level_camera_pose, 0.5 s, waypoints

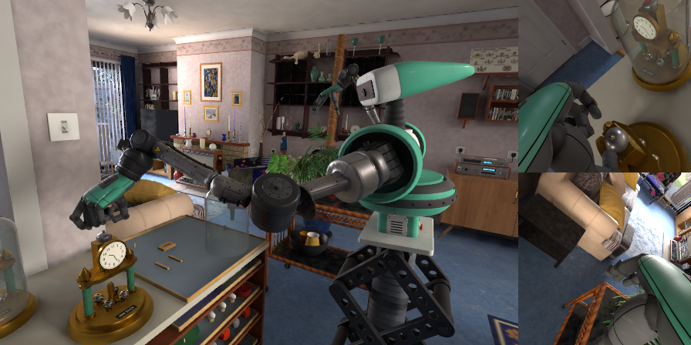R 326 10 1416, 1 100 1, -85 1 52, 96, tips 15 -12 123, 21 106 124, 4 106 125, -13 107 122, -28 104 102. L -355 288 624, -7 99 12, 70 -3 71, 26, tips 16 -19 107, 16 -75 108, 6 -44 74, -10 -40 64, -22 -39 59. Base. Camera 1332, 1 22 97, 100 -4 0
R581502604501600501415501552096t500500500i500500500m500500500r500500500l500500500 L411572406493599512570497571026t500500500i500500500m500500500r500500500l500500500 B500500500

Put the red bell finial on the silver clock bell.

R582502604501600501415500552096 L411572406493599511570497571042t502514514i499483515r500500502l500500501
